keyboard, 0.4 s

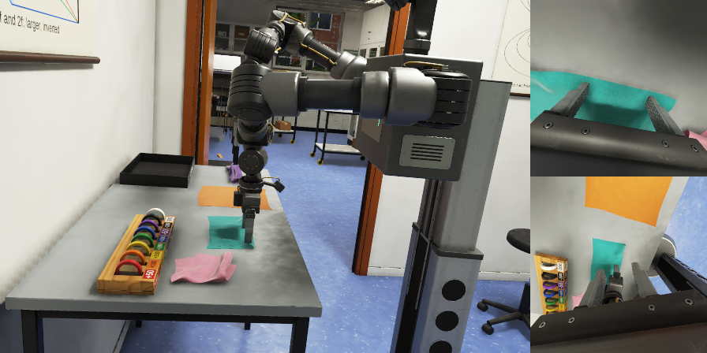R -43 222 1282, 0 100 -1, 85 1 53, 44. L -13 450 1130, -1 100 0, 11 0 -99, 95. Base. Camera 464, 2 25 97, 100 -9 0

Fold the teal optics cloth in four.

L> d24 r1 s7
